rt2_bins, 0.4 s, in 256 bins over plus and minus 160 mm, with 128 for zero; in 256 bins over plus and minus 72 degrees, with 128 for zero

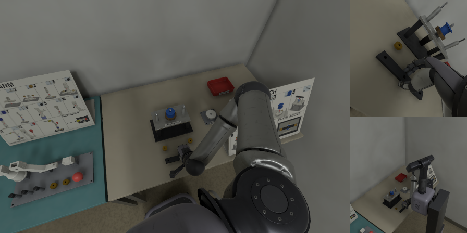R 317 -155 14, 0 1 -100, 99 -16 0, 25, tips 12 21 105, 20 58 105, 5 58 105, -8 36 47. Base. Head -24 57. Camera 114 -30 743, 49 -22 -84, -41 -91 0

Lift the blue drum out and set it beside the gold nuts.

0 148 125 173 128 128 120 72 128 116 128 128 139 128 128 139 128 128 126 133 128 128 128 128 128
